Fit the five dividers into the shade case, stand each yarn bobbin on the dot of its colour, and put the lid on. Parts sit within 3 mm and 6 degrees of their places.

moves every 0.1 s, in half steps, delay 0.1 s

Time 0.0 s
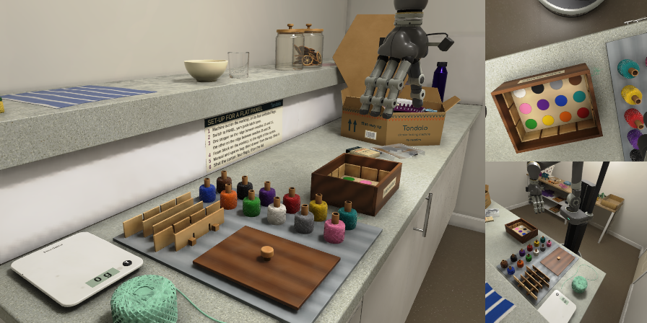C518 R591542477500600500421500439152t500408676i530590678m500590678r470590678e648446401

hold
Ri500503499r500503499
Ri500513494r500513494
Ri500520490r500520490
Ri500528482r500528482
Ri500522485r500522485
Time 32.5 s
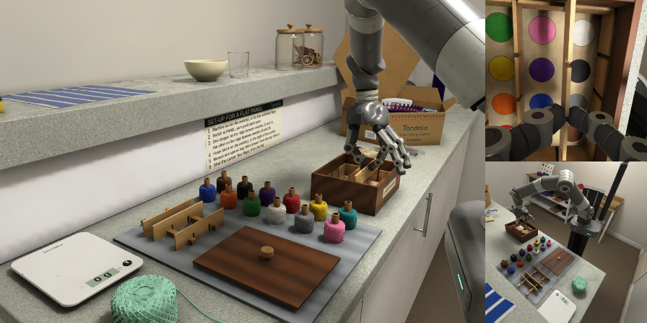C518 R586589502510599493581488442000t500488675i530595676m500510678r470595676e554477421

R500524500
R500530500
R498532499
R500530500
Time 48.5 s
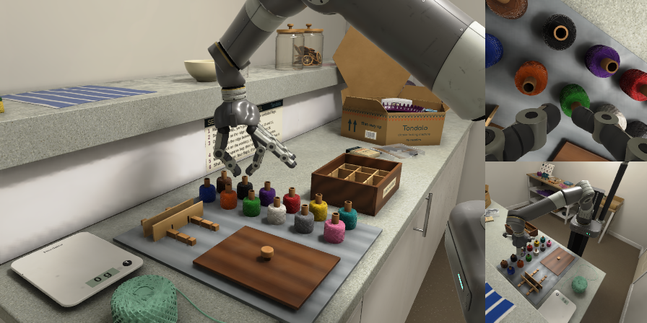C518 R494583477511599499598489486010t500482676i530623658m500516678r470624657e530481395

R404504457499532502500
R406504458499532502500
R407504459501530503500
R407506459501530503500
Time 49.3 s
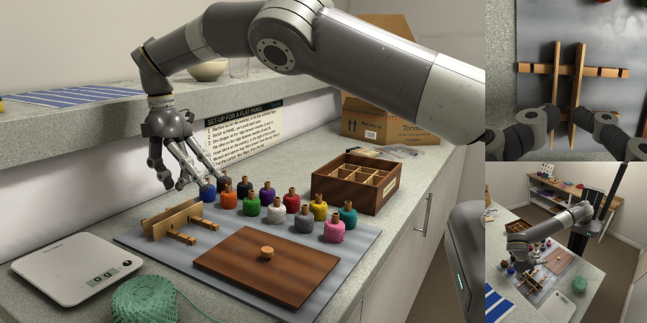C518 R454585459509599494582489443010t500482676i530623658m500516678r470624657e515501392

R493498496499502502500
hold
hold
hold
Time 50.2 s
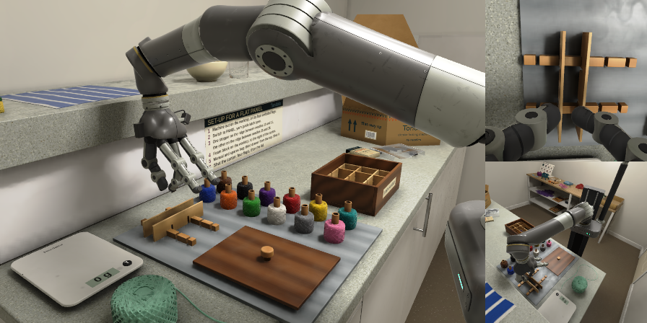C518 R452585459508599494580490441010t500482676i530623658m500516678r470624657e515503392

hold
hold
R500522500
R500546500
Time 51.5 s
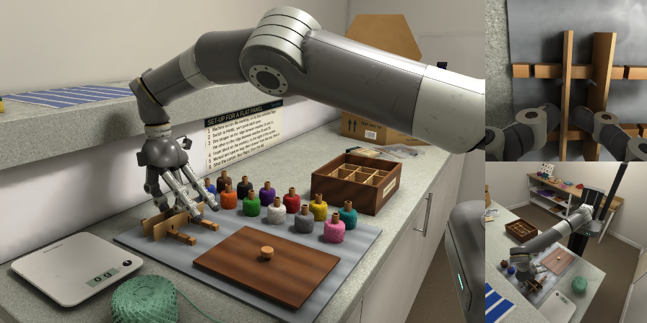C518 R452601458508599494580490441010t500482676i530623658m500516678r470624657e512509392

Rt500504500m500495500
Rt500504501m500494500
R500496500t500504500
R500474500t500501499i500501499m500496498
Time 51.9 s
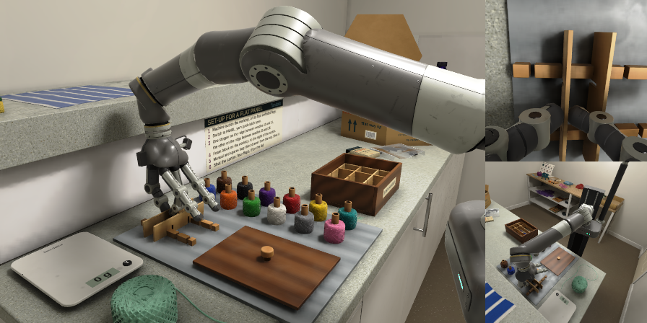C518 R452601458508599494580490441002t500486676i530623658m500511679r470624657e512509392

R500450500t500505497i500499501m500491495r500495504
R504424500t500508495i500494505m500486492r500493506
R508410503t500509496i500491507r500493506
R516422505t500509496i500491507m500486494r500492506
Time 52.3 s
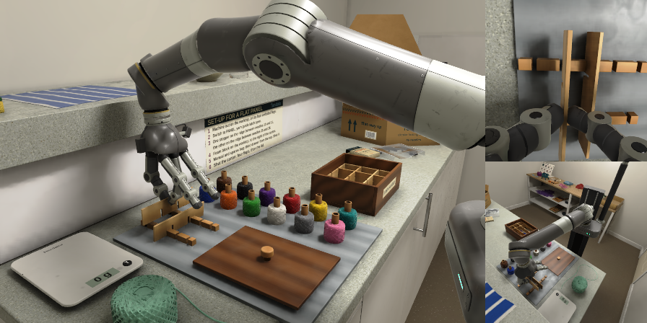C518 R453591458508600494580490441000t500486675i530621660m500509678r470621660e514505391

R521446509i500492506r500492506
R515474507i500492505r500492506
Ri500492505r500492505
Ri500493504r500492505
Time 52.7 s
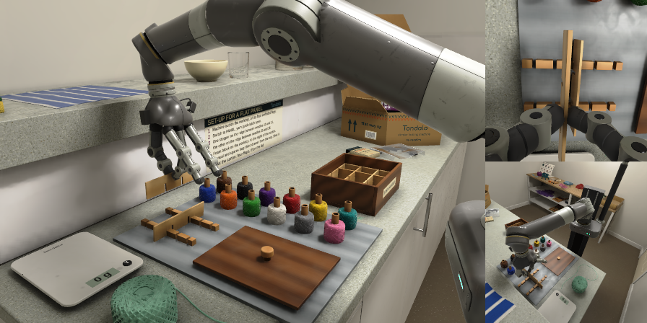C518 R456578460508600494580490441000t500487675i530611668m500509678r470612667e517498391

R499500497i500492504r500492505
R504498500500498500500i500493504r500492504
R528500511500490500500i500494503
R555502522500482500500i500494503
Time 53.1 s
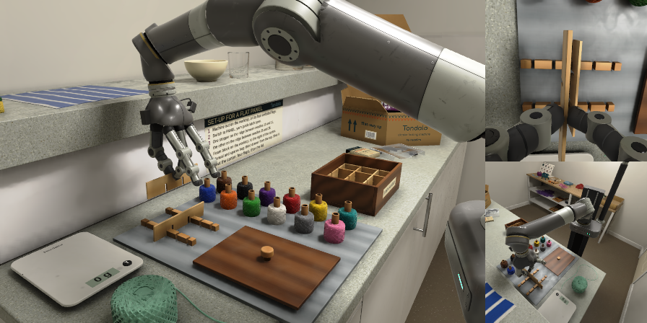C518 R456578460508600494581490442000t500487675i530601673m500509678r470602673e517498391

R579500530500476500500i500496502r500496502
R591500535500470500500
R598500537500468500500i500498501m500488494r500496502
R599500538501470498500
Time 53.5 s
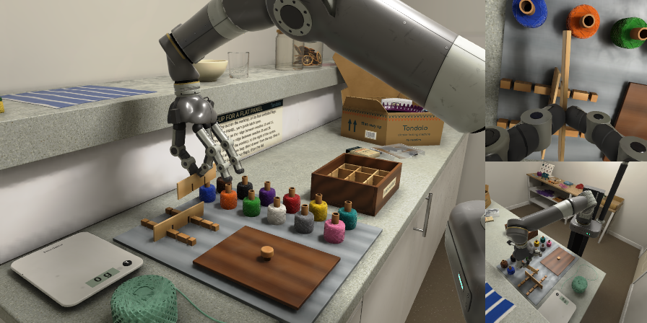C518 R473578466508600495590490458000t500487675i530596676m500508677r470597676e522489390

R599500538501470498500
R599502538501468498500
R599502538501468498500
R598500537498470499500
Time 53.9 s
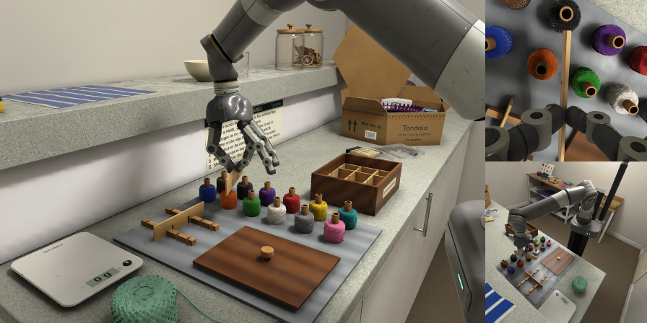C518 R495579474509600498598491481000t500487675i530595676m500508677r470595676e531479392

R598500537498470499500
R598500540501468498500
R599500538501468498500
R598502537500470500500
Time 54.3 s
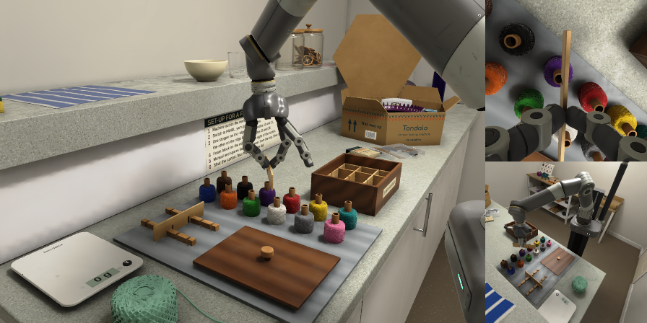C518 R517579483510600500599490506000t500487675i530595676m500508677r470595676e540472396

R599502538500470500500
R599500538501470498500
R598500537501470498500
R598500537500468500500
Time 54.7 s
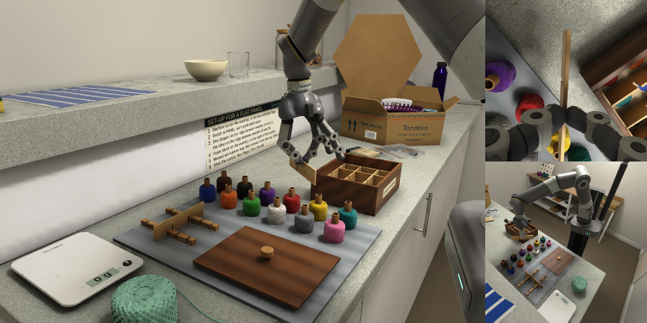C518 R540580491509600503595490529000t500487675i530595676m500508677r470595676e550467402

R599502538500468500500
R599500538500470500500
R596502536500470500500
R593500537501470498500
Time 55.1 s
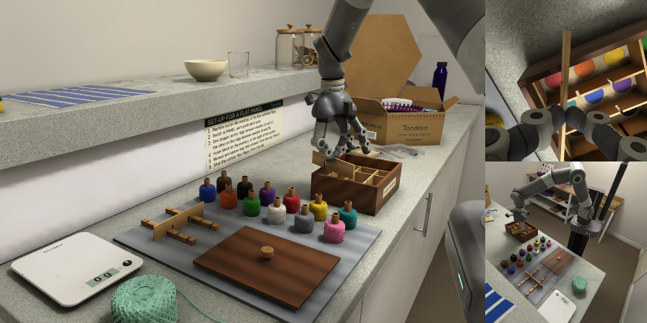C518 R562580499508600505585491552000t500487675i530595676m500508677r470595676e560465409

R576500530501476498500
R555500522500482500500
R530500510
hold
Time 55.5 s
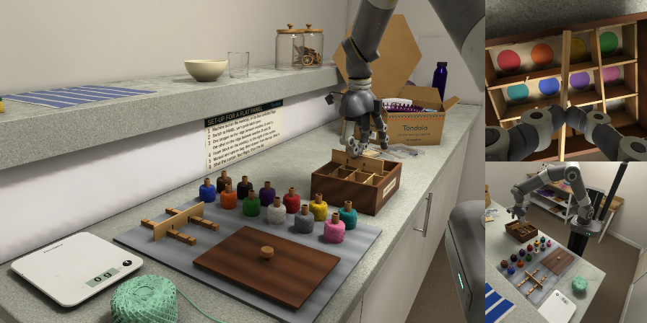C518 R579580506507600506573491567000t500487675i530595676m500508677r470595677e568464415

R500498500503500499500
hold
R500500500
hold
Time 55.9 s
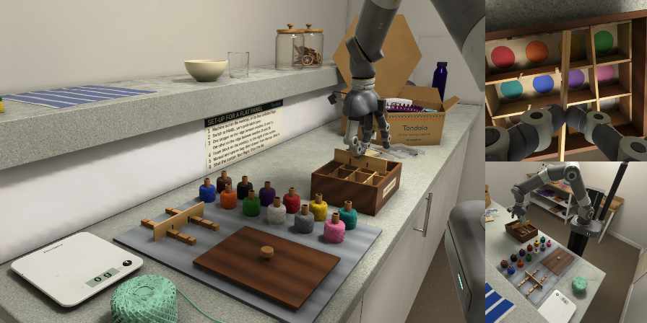C518 R580580506507599507573490568000t500487675i530595676m500508677r470595677e569464414

hold
R499500497
R499502497
hold
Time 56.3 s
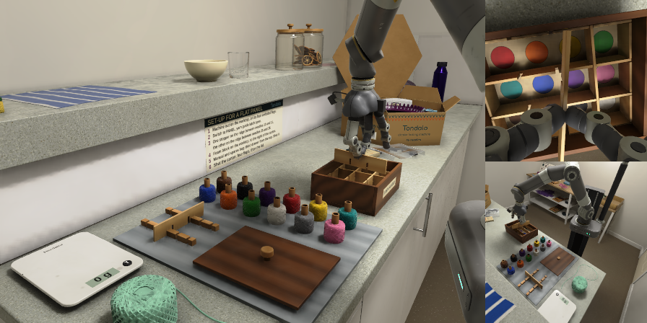C518 R580580506507599507573490568000t500487675i530595676m500508677r470595677e569464414

hold
hold
R502498501498500499500
R501500503
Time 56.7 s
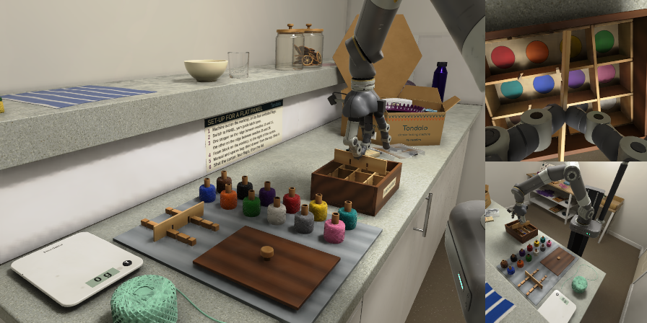C518 R580580506507599507573490568000t500487675i530595676m500508677r470595677e568464414

R501510503
R502518501499498502500
R501522498499488502500
R500524500500478500500
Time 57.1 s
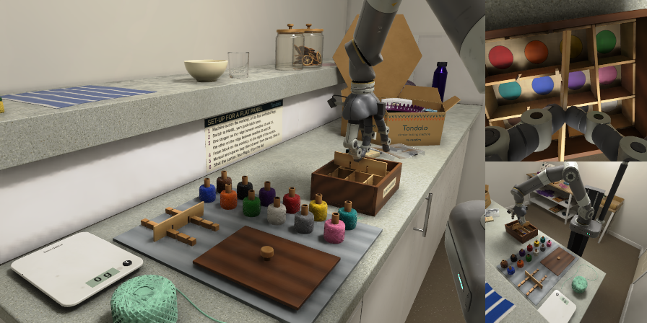C518 R581583506507600506572491569000t500487675i530595676m500508677r470595676e568465416

R498524499500476500500
R501520498500478500500
R501518498502486501500
R500516500503496499500
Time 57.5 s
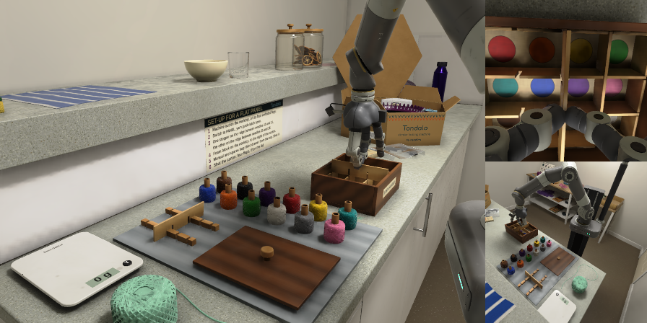C518 R580588506506600507559491580000t500487675i530595676m500508677r470595677e570466418

R498520499508500495500
R497522498514500490500
R498520496518500488500
R498522496518500488500
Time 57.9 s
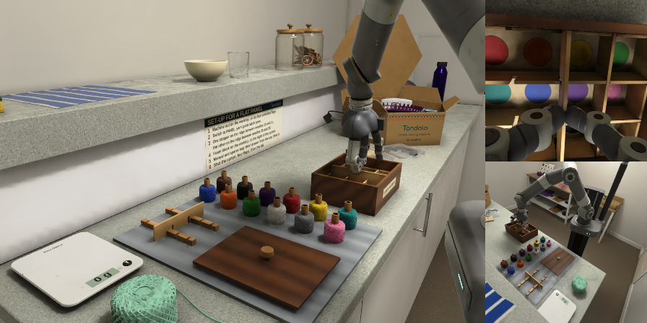C518 R580593506511598514557482580000t500487675i530595676m500508677r470595677e567466417

R498524496517500489500
R499522497515500488500
R499520497513500492500
R498516499509500494500
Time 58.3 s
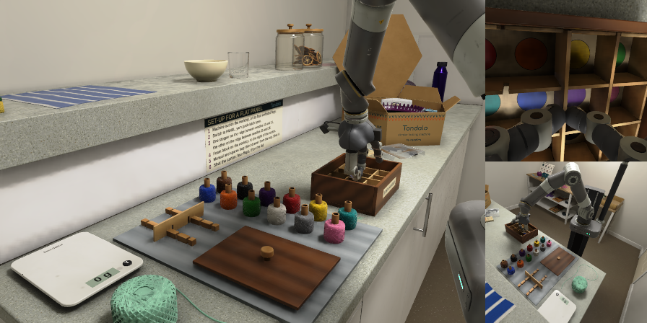C518 R580598506519595526555468577000t500487675i530595676m500508677r470595677e560467413

R502510501505500496500
hold
hold
Rt500506498m500490496
Rt500502499m500497499
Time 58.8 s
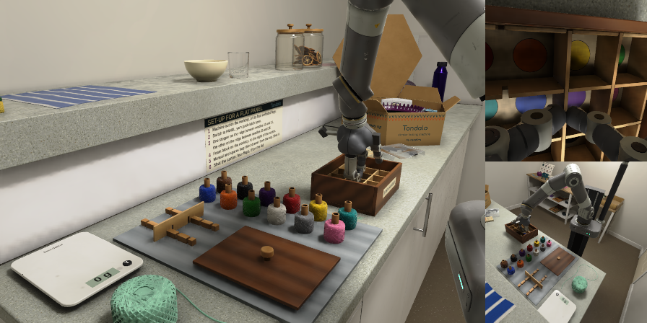C518 R580599505521593529555464576000t500488674i530595676m500509677r470595677e557468412

Rt500499500m500501500
Rt500498500m500502500
Rt500497500m500503500
hold
R500500500t500498500
hold
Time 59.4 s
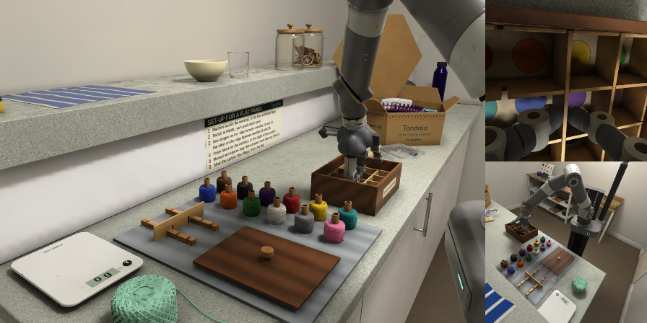C518 R580599506521593529555464576004t500484675i530595676m500512678r470595677e557469413

R500496500
R500472500
R498444499i500508496m500502500r500509496
R493420496500498500500i500515491r500516492
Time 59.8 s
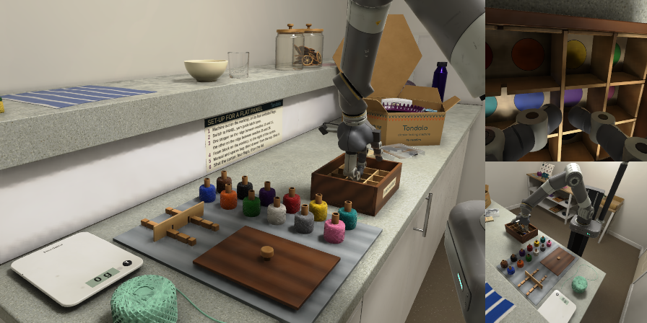C518 R580595506521593529554464576005t500484675i530595676m500512678r470595676e557468411

R484414492500494500500t500500501i500517490m500503500r500520488
R454440479497484501500t500499501i500516490r500518488
R425474465494472501500i500514490r500513490
R410496458494466501500i500511491r500509492
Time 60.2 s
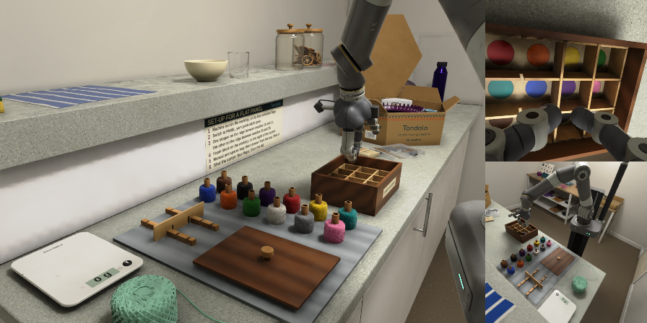C518 R572580502517594530547465581009t500483675i530614665m500515678r470616664e562460401

R410502458493466503500i500508493r500506495
R410504458493466503500
R410504458493466503500
R410504458494466501500
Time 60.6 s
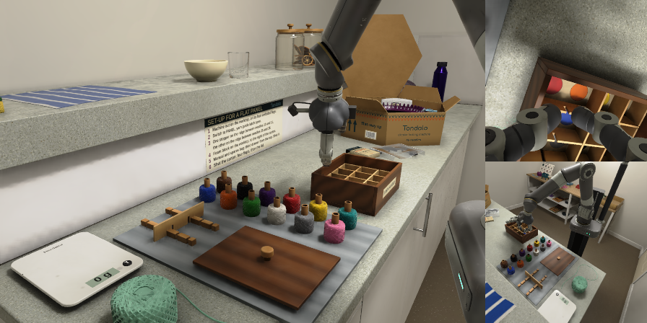C518 R552581493508595529524470592009t500483676i530624658m500515678r470625657e563457395

R408504457494466501500
R409504460492466502500
R409504460492466502500
R409504460494466501500
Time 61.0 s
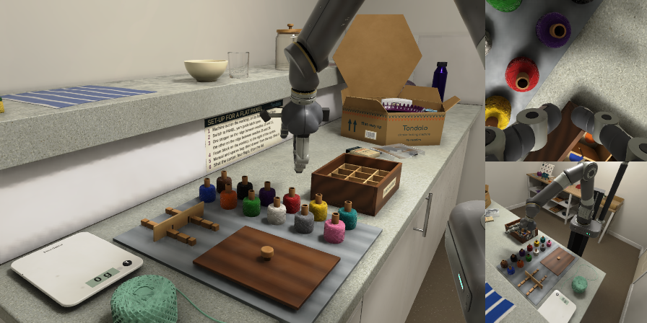C518 R531581484500597526499474597009t500483676i530624657m500515678r470624657e562457393

R408506457494464501500
R409504460493464500500
R411504461494466498500
R409504460494466498500
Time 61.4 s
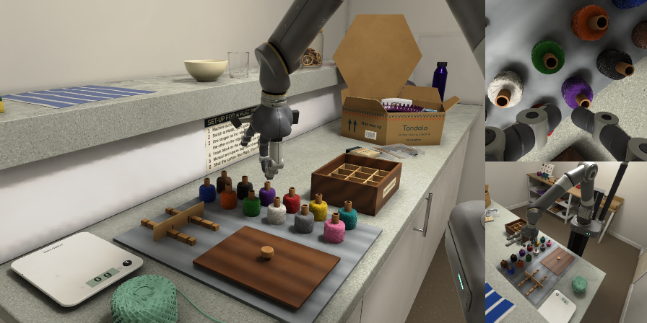C518 R510582475495598520472479594009t500483676i530624657m500515678r470624657e559458393

R407504459494466498500
R409504460494466498500
R409506460494466498500
R409504460496466500500
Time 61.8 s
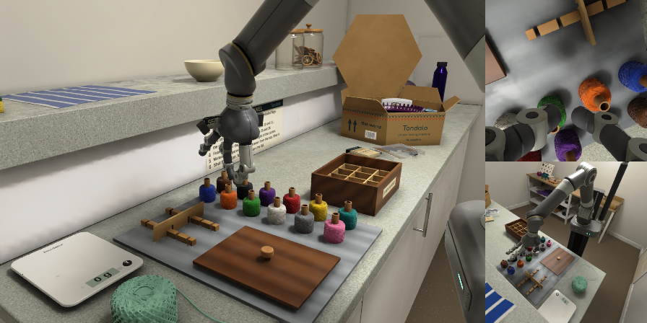C518 R490584466492599514448484584009t500483676i530624657m500515678r470624657e552462394

R407504459497466498500
R409504460495466497500
R412506462495468497500
R430504471497474498500
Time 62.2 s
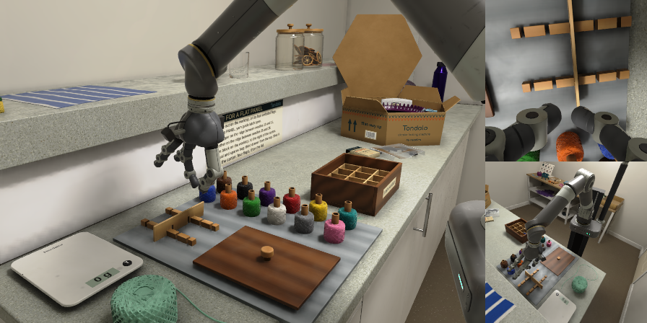C518 R469585457492599508427489568009t500483676i530624657m500515678r470624657e543469396

R450502477497482501500
R474500488499490502500
hold
R500500500
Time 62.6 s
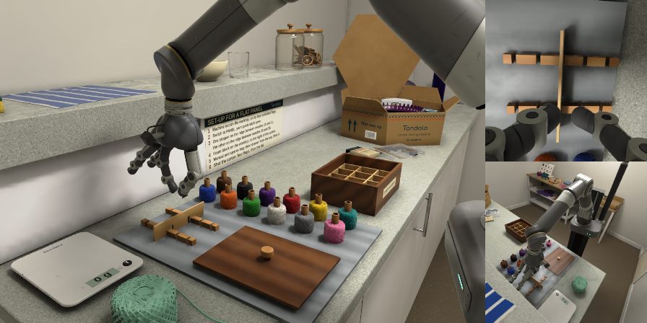C518 R459585453492600506419490558009t500483676i530624657m500515678r470624657e538474397

hold
R501504498
R501522498
R503542499
R503556499
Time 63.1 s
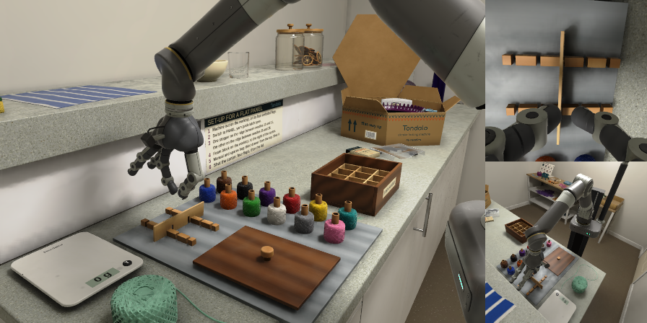C518 R460587453492599506420490558009t500483676i530624657m500515678r470624657e537475397

R503560499
R503548499
R501532498
R500514500
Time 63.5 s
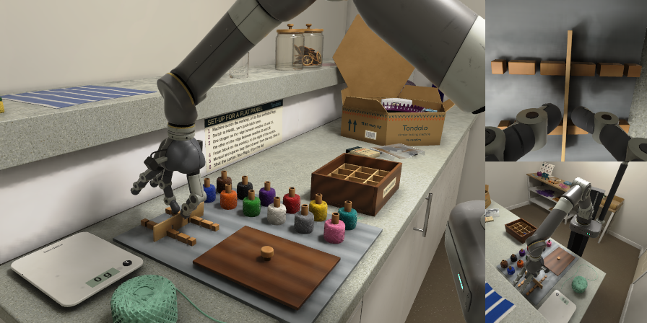C518 R460599453492600506419490558009t500483676i530624657m500515678r470624657e534479399

R500504500
hold
Rt500503500m500497500
Rt500504500m500496500
Rt500504500
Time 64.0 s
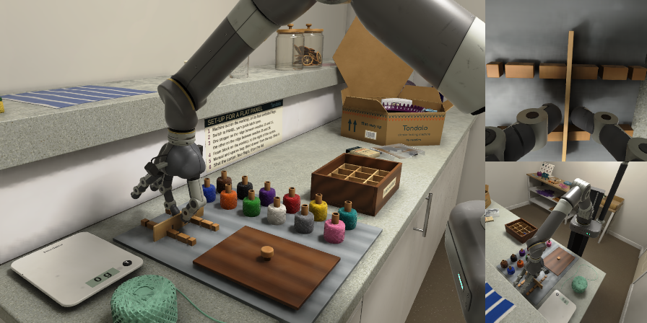C518 R460601453492599506420490559007t500484676i530624657m500514678r470624657e534479400

Rt500504500m500496500
Rt500504500m500496500
Rt500501500m500498500
Rt500504498i500497503m500493497r500498501
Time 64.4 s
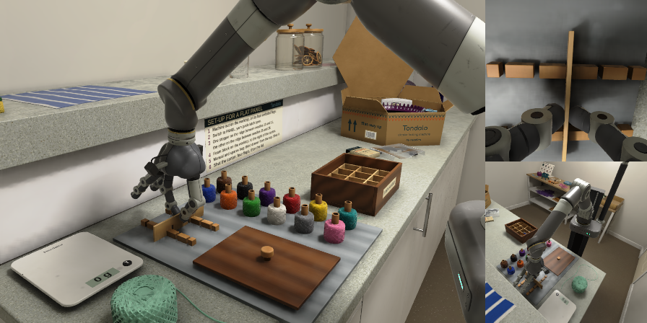C518 R460601453492599506420490559001t500487676i530624657m500512678r470624657e534479400

Rt500507497i500494505m500487494r500494505
R500496500t500508496i500493506m500486493r500492506
R500476500t500509496i500492506m500485493r500492506
R502450501i500492506m500486494r500492506
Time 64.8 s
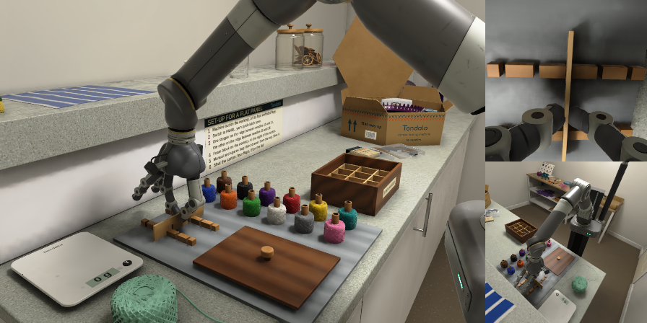C518 R460600453492599506420490559000t500488675i530618662m500510677r470618662e534479400

R504422500i500492506r500492505
R508408503i500492505r500492505
R516422505i500492505r500492505
R521448509i500492505r500492505
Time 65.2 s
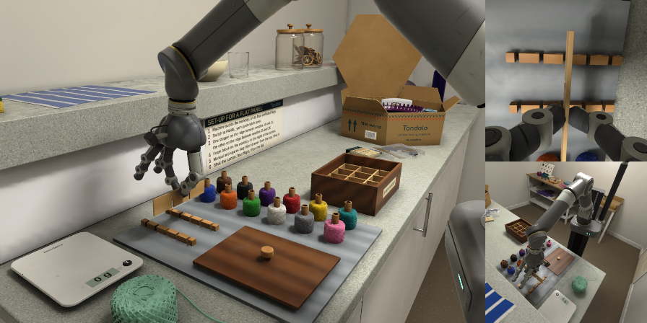C518 R461583453491599506420489559000t500488675i530609669m500510677r470608669e539473397

R515474507i500492505r500492505
Ri500492504r500491504
hold
Ri500496502r500494502
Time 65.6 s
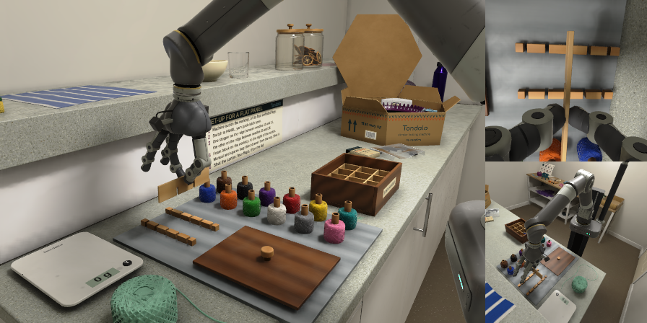C518 R464578454492599506420490559000t500488675i530599674m500510677r470598674e543470396

R504500500i500496501
R527500510500490500500
R552500522500480500500
R576500530500474500500
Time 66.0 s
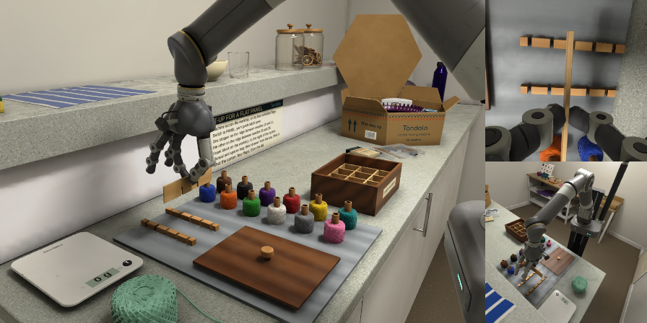C518 R468578456491599506416490554000t500488675i530594676m500510677r470595676e544469396

R590502534500468500500
R595502538498466499500
R596502539498466499500
R596502539500466500500
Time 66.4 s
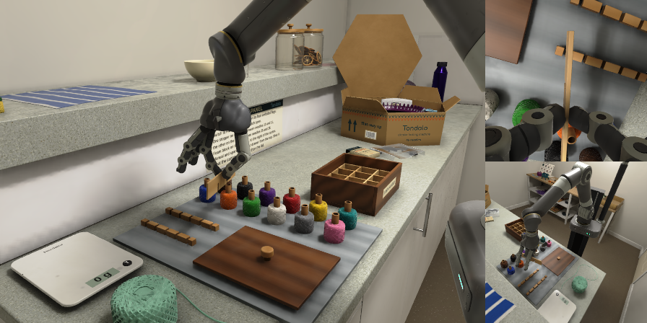C518 R488579463490599503406490532000t500488675i530594676m500510677r470594676e555463400

R596500536500464500500
R596500536499464497500
R595502538499466497500
R595504538500466500500
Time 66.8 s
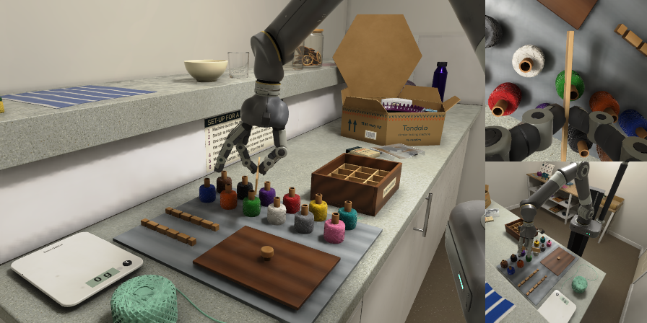C518 R510579471490599501401490505000t500488675i530594676m500510677r470594676e567459404

R595502538500466500500
R595500538499466497500
R594502539499466497500
R594502539500466500500
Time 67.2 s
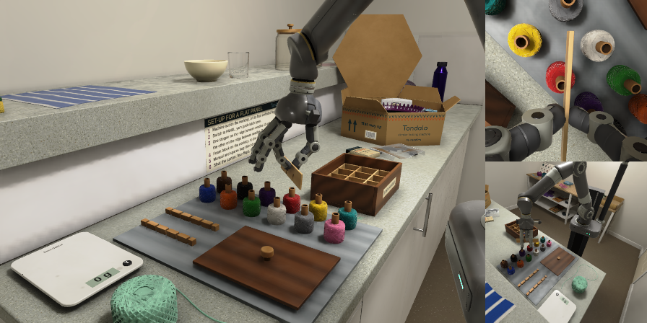C518 R531579479490600498403490478000t500488675i530594676m500510677r470594676e576457407

R595502538500466500500
R595502538500464500500
R593502537501464498500
R593502537499466497500
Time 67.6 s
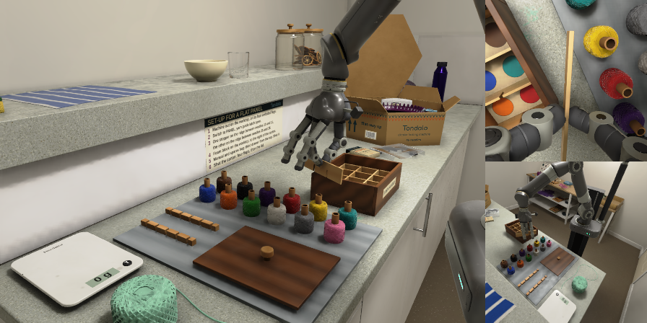C518 R552580488491599495413489453000t500488675i530594676m500510677r470594676e585458411

R589500536498468499500
R573502531500474500500
R554502520501482498500
R528500509501490498500
